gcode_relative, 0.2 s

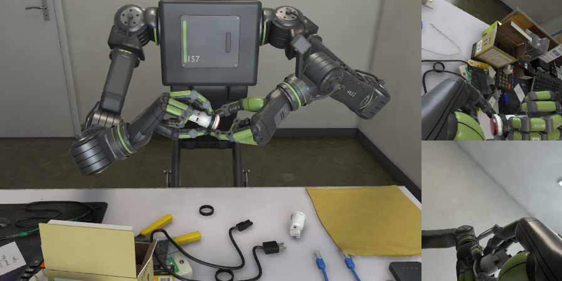R 494 -22 241, 0 98 -22, -14 22 97, 23, tips 17 28 124, 23 65 124, 6 67 125, -10 40 59, -21 40 54. L 497 3 236, -29 -93 -22, -83 13 54, 15, tips 14 -25 124, 15 -66 125, 7 -45 63, -10 -43 56, -22 -42 51. Camera 1144 -31 499, -91 3 -42, 3 100 1

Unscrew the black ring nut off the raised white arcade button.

T1 G91 G1 X0.1 Y-0.2 Z-0.2 A0.1 B1.5 C-0.5 S22.7
T1 M100 (thumb) 1.0 -12.2 3.0
T1 M100 (index) 0.8 5.2 1.0
T1 M100 (middle) -0.2 7.0 2.0
T1 M100 (ring) 0.1 0.0 2.3
T1 M100 (little) -0.1 0.5 1.7
T2 G91 G1 X0.0 Y0.0 Z0.0 A-0.1 B-1.0 C0.5 S0.2
